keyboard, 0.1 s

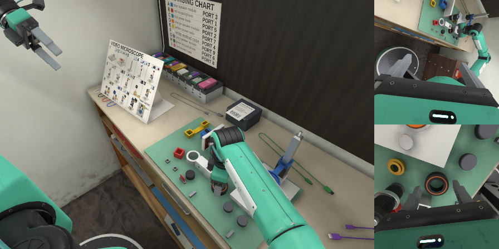R 95 607 361, 0 100 0, -34 0 -94, 71. L -384 245 552, 62 76 -22, 57 -62 -54, 110. Camera 651, -2 68 73, 100 3 0

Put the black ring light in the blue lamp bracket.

R> f5
